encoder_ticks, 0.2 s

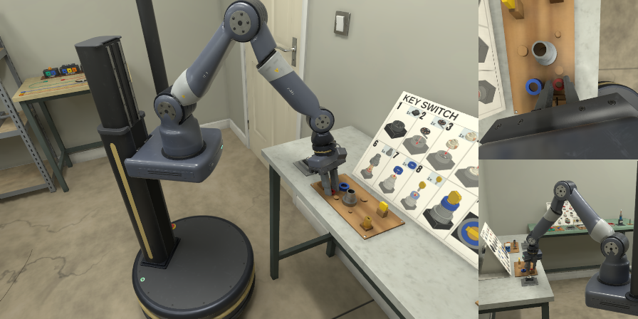R joints 7 50 86 -23 30 54, 581 -105 822, 24 -22 -94, -67 -74 1, 22. Torso joints 487. Base. Camera 492 -856 1417, -21 81 -55, 97 22 -6
2124,2620,3030,1786,2387,2665,22,487,0,0,2048

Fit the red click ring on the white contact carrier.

2123,2611,3030,1791,2395,2659,12,487,0,0,2048
